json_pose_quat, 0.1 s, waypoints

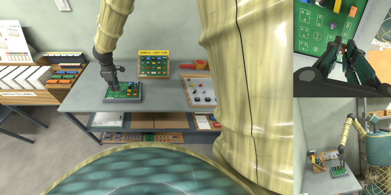R 613 161 98, 0 -1 -100, -100 7 0, 13. Base. Camera 128 -6 554, 65 -5 -76, -7 -100 0
{"arm": {"position": [0.613, 0.161, 0.098], "rotation": [0.005, 0.681, -0.732, 0.003], "gripper": 0.013}, "base": [0.000, 0.000, 0.000]}

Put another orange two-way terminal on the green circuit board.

{"arm": {"position": [0.611, 0.169, 0.090], "rotation": [0.006, 0.679, -0.734, 0.000], "gripper": 0.000}}
